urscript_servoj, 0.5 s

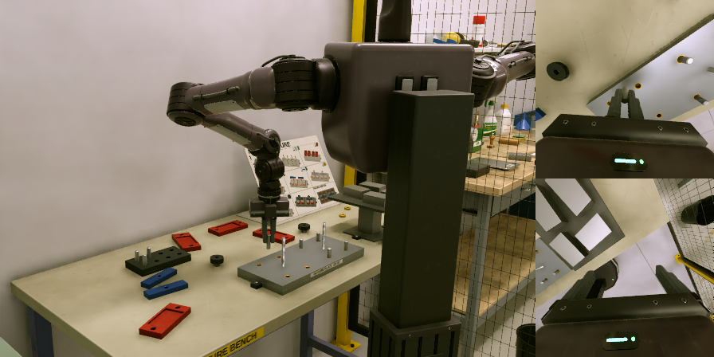R joints 116 68 -125 100 -77 8 120, 457 -391 1111, 0 0 -100, 0 -100 0, 110. L joints 76 43 -110 106 -63 -18 139, 388 169 936, 0 0 -100, -21 -98 0, 11. Torso joints 906. Base. Camera -1029 650 1500, 92 -31 -25, -31 -95 1
servoj([2.0301, 1.1797, -2.1887, 1.7388, -1.3506, 0.1360, 2.0935]) # right
rq_move(0) # right
servoj([1.3259, 0.7439, -1.9200, 1.8446, -1.1078, -0.3117, 2.4219]) # left
rq_move(231) # left
set_torso([0.906])
set_base([0.000, 0.000, 0.0000])

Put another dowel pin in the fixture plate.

servoj([1.2808, 0.6476, -1.9105, 1.8109, -1.1058, -0.3458, 2.4831]) # left
rq_move(254) # left
set_base([0.000, 0.000, -0.0002])
